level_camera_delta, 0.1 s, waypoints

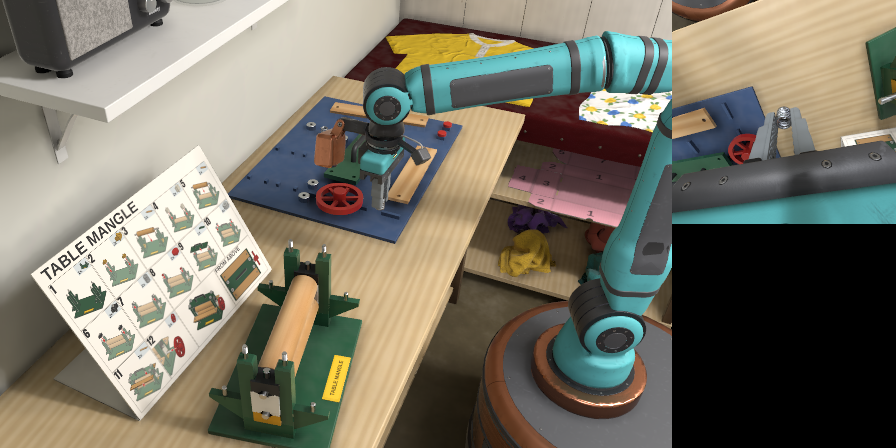R 96 767 1080, 0 100 0, -44 0 -90, 18. Base. Camera 934, 1 61 79, 100 -1 0

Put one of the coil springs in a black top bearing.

R471485413499493500490 B500499500
